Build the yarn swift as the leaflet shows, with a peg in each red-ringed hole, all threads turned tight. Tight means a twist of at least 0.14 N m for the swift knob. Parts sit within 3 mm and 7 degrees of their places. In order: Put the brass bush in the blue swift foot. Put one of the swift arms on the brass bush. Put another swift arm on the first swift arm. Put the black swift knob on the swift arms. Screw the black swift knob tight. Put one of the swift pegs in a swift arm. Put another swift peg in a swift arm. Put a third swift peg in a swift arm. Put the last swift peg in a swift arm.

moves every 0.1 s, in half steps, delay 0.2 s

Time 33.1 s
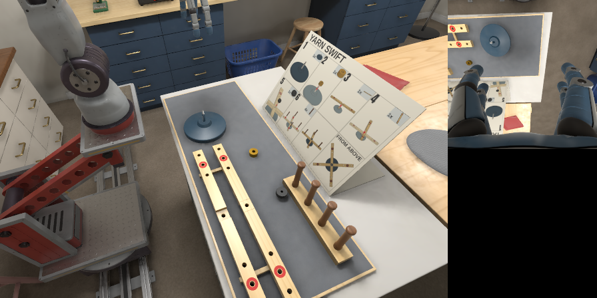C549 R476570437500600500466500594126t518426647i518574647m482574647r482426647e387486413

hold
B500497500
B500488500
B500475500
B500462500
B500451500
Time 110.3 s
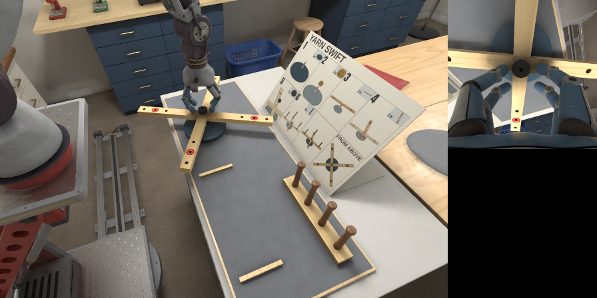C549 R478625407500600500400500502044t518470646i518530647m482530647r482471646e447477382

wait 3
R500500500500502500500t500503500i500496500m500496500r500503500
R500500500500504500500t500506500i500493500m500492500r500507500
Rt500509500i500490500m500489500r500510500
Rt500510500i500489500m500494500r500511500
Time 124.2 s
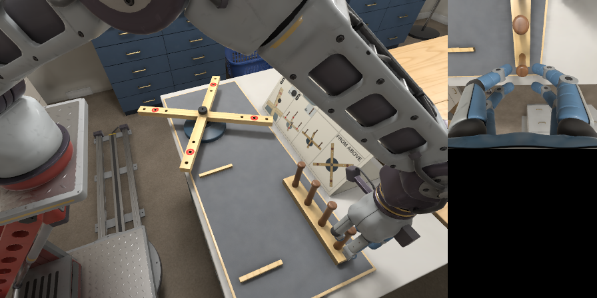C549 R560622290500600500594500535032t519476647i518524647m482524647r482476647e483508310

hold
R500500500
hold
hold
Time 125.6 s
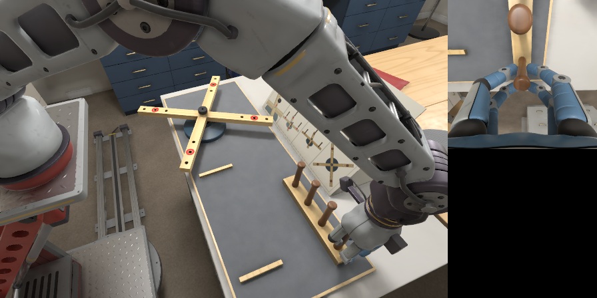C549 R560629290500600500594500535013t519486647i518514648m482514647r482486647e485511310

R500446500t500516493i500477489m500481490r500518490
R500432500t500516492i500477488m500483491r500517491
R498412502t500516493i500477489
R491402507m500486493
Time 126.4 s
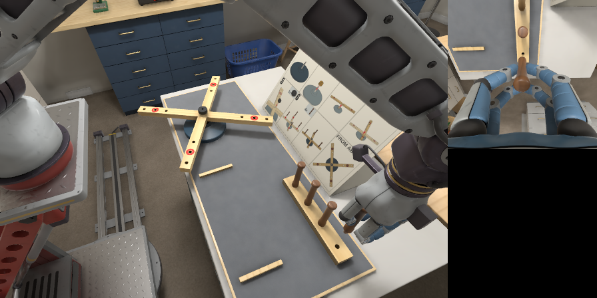C549 R558605292501600500594499535009t519487646i518513646m482505643r482494643e477496312

R411498579
R411500579
R412498577
R413500579
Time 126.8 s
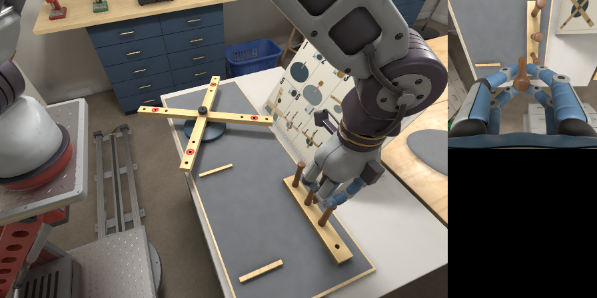C549 R542599307500600500594500535009t519487646i518513646m482505643r482494643e467480320

R411500579
R411500579
R411500579
R413500579
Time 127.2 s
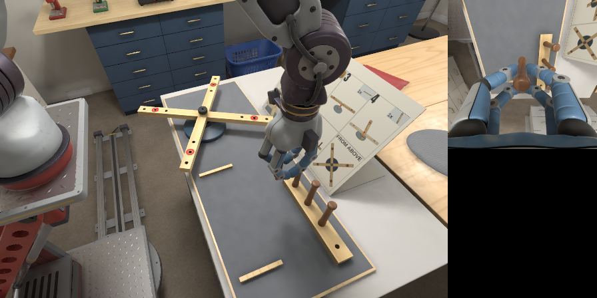C549 R525599323500600500594500535009t519487646i518513646m482505643r482494643e457470329

R411500579
R411500579
R411500579
R414500577
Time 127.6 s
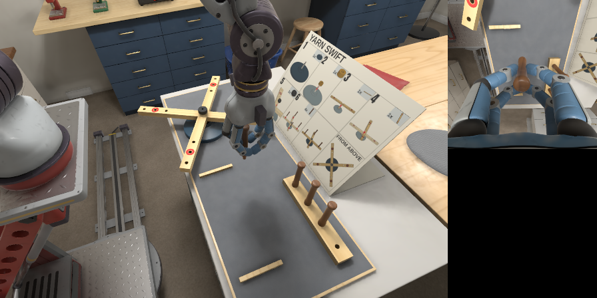C549 R507599339500600500594500535009t519487646i518513646m482505643r482494643e447462337

R414500577
R413500579
R411498579
R411500579
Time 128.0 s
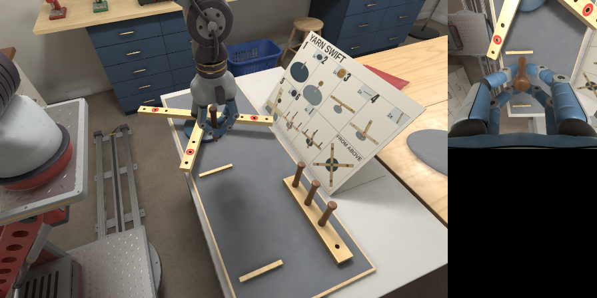C549 R489599355500600500594500535009t519487646i518513646m482505643r482494643e438457344

R411500579
R413500579
R413500579
R413500579
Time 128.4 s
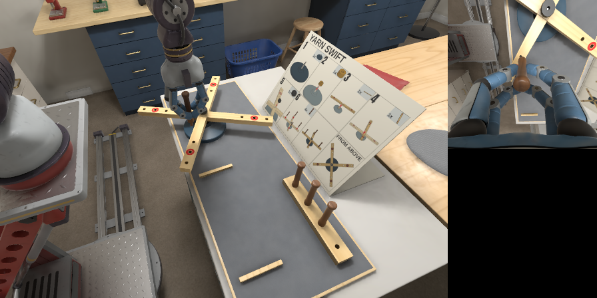C549 R472599371500600500594500535009t519487646i518513646m482505643r482494643e428454352

R411500579
R414502577
R420516574
R431532565
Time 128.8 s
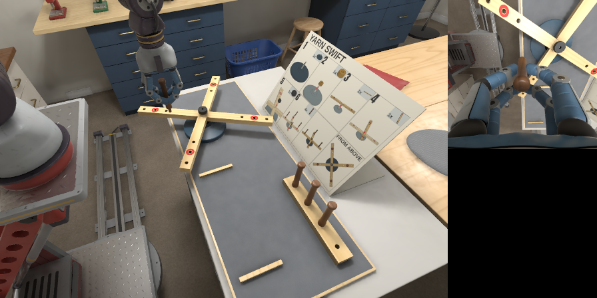C549 R454599387500600500594500535009t519487646i518513646m482505643r482494643e419453359

R454550542
R476556522
R493540507
R498516504
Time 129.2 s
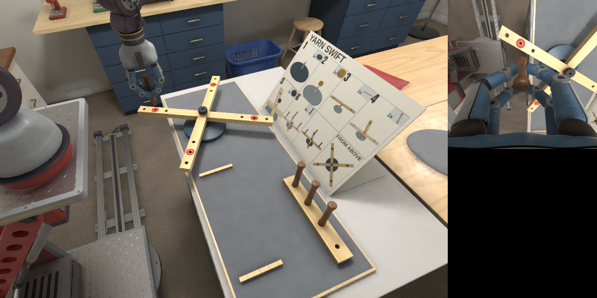C549 R440604400500600500594500535009t519487646i518513646m482505643r482494643e416455370

hold
hold
hold
hold
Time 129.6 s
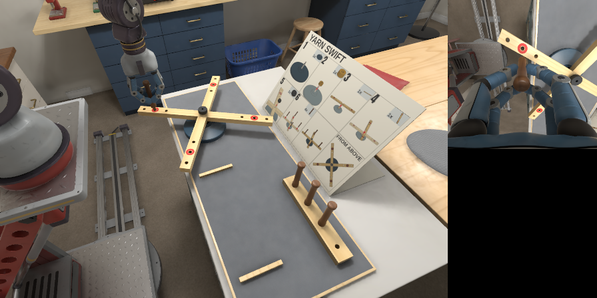C549 R439609401500600500594500535009t519487646i518513646m482505643r482494643e419458375

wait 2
R495506516
R489512531
R489514531
R495510516
